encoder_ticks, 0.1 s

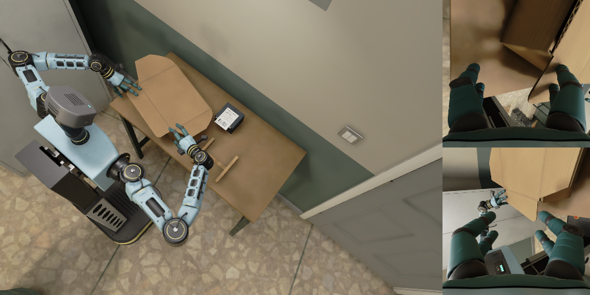R joints 76 107 -79 132 -28 53 -74, 353 -206 227, 21 87 -44, -12 -42 -90, 67, tips 19 -40 131, 19 43 131, -19 42 132, -19 -41 131. L joints 64 82 -76 125 -77 49 -38, 415 188 88, 20 -59 -78, 25 -74 63, 112, tips 19 69 130, 19 -66 131, -19 -66 131, -19 68 130. Torso joints 690. Base. Camera -48 -627 1486, 35 17 -92, 62 -77 10
2911,3261,1152,3555,1727,2646,1208,67,19,-40,131,19,43,131,-19,42,132,-19,-41,131,2778,2980,1180,3469,1173,2610,1614,112,19,69,130,19,-66,131,-19,-66,131,-19,68,130,690,0,0,2048

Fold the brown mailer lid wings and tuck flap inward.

2829,3250,1194,3566,1556,2469,1439,46,19,-28,131,19,32,131,-19,31,132,-19,-29,131,2808,2990,1208,3482,1195,2657,1635,111,19,65,132,19,-66,131,-19,-66,131,-19,62,133,690,0,0,2048
